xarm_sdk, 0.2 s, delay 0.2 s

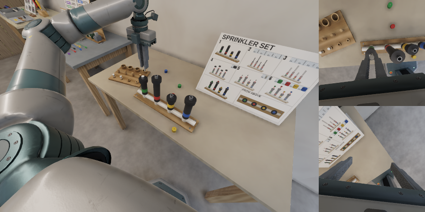R 603 -347 418, 0 0 -100, -83 -55 0, 128. L 579 373 235, 1 0 -100, -11 -99 -1, 16. Base. Camera 123 37 572, 56 31 -77, 48 -88 0
right.set_servo_cartesian([603.2, -346.7, 418.3, -179.9, -0.1, -56.4])
right.set_gripper_position(850)
left.set_servo_cartesian([578.9, 373.3, 234.9, -179.7, -0.4, -6.5])
left.set_gripper_position(104)
base.move(0.0, 0.0, 0.0)

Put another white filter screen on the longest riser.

right.set_servo_cartesian([603.4, -347.2, 418.1, -179.9, -0.1, -56.4])
left.set_servo_cartesian([554.6, 289.4, 266.0, -179.9, 0.1, -0.5])
left.set_gripper_position(85)
base.move(0.0, -0.1, 0.0)
